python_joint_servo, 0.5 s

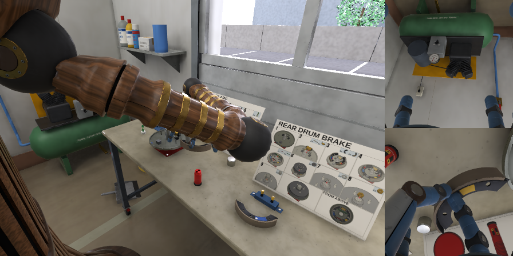R joints 37 62 -94 107 63 -93 43, 600 -57 130, 0 3 -100, 89 46 2, 0, tips 0 -8 178, 116 0 177, 0 10 179, -116 0 177. L joints -59 -62 113 121 47 -105 18, 298 846 378, 17 47 -87, -73 -53 -43, 195, tips 0 110 179, 110 0 179, 0 -110 179, -110 0 179. Torso joints 452. Base. Camera 38 -654 653, 61 64 -47, 73 -69 0
right.servo_j([0.640, 1.089, -1.640, 1.869, 1.094, -1.618, 0.755])
right.gripper.move(0.000)
right.move_thumb(0.000, -0.008, 0.178)
right.move_index(0.116, 0.000, 0.177)
right.move_middle(0.000, 0.010, 0.179)
right.move_ring(-0.116, 0.000, 0.177)
left.servo_j([-1.035, -1.075, 1.975, 2.105, 0.825, -1.826, 0.310])
left.gripper.move(0.195)
left.move_thumb(0.000, 0.110, 0.179)
left.move_index(0.110, 0.000, 0.179)
left.move_middle(0.000, -0.110, 0.179)
left.move_ring(-0.110, 0.000, 0.179)
torso.move(0.452)
base.move(0.000, 0.000, 0.000)

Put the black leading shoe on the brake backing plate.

right.servo_j([0.510, 1.154, -1.642, 1.829, 1.151, -1.554, 0.340])
right.move_thumb(0.000, 0.024, 0.151)
right.move_index(0.116, 0.000, 0.176)
right.move_middle(0.000, -0.039, 0.132)
left.servo_j([-1.035, -1.076, 1.976, 2.105, 0.827, -1.827, 0.311])
